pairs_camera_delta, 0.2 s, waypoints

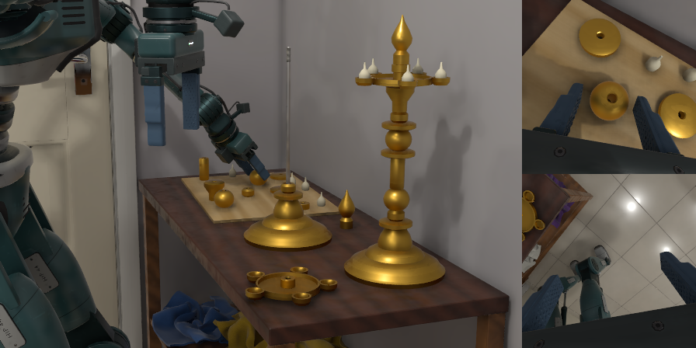R -110 -59 1082, 1 97 22, -27 22 -94, 110. L -11 -5 2029, 54 67 51, 56 17 -81, 58. Base. Camera 1199, 0 -98 -22

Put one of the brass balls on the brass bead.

R: position x=+0 y=+0 z=+0 | L: position x=+5 y=+6 z=+4 rotation rx=+0.1 ry=+0.0 rz=-0.1 | base forward=+0 left=+0 turn_left=+0.0
